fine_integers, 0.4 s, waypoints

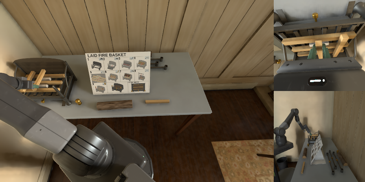R 684 -18 145, 34 -36 -87, 76 65 3, 19. Base. Camera -123 -55 810, 34 -43 -83, -78 -62 0
68448,-1775,14532,11238,23953,-2549,1888,0,0,0

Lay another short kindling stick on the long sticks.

68473,-1858,12650,11255,23925,-2483,1095,2,-1,0
